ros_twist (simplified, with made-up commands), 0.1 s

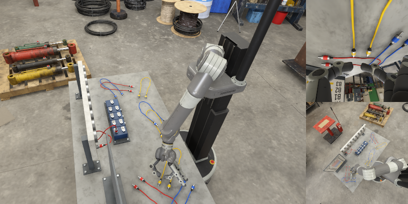R 510 411 901, 27 47 -84, -74 66 14, 18, tips 0 -22 158, 30 125 157, 0 20 160, -30 125 157. Base. Camera 836 868 1989, -32 -65 -69, -93 37 8

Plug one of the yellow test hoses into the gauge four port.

twist: {linear: {x: 0.009, y: -0.009, z: -0.128}, angular: {x: -0.01, y: 0.00, z: 0.09}}
gripper: {position: 0.018}
thumb: {thumb_x: 0.000, thumb_y: 0.000, thumb_z: 0.000}
index: {index_x: 0.000, index_y: 0.000, index_z: 0.000}
middle: {middle_x: 0.000, middle_y: 0.000, middle_z: 0.000}
ring: {ring_x: 0.000, ring_y: 0.000, ring_z: 0.000}
cmd_vel: {linear: {x: 0.000, y: 0.000}, angular: {z: 0.00}}
